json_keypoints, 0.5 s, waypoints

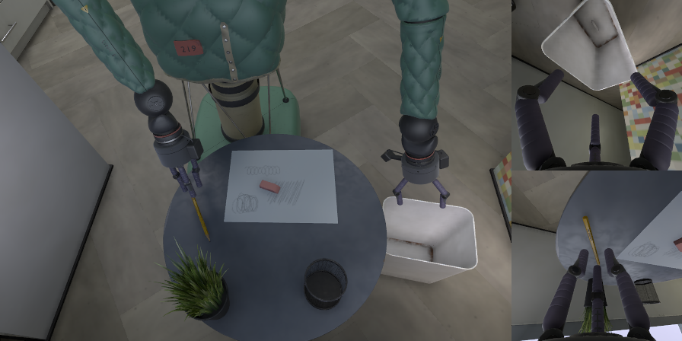R 455 -42 539, 35 14 -92, -74 64 -18, 29. L 404 549 405, 26 26 -93, -94 29 -18, 102. Camera 842 221 1259, -51 -13 -85, -7 99 -10
{"right": {"points": [413.1, -58.9, 649.7, 473.8, -57.7, 543.3, 437.1, -26.0, 534.2]}, "left": {"points": [372.8, 517.4, 517.0, 346.2, 566.2, 394.4, 460.9, 531.2, 416.2]}}

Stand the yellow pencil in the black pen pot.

{"right": {"points": [419.7, -61.9, 630.0, 480.8, -63.5, 523.8, 445.3, -30.7, 514.3]}, "left": {"points": [372.9, 517.5, 517.0, 346.4, 566.4, 394.4, 461.2, 531.4, 416.3]}}
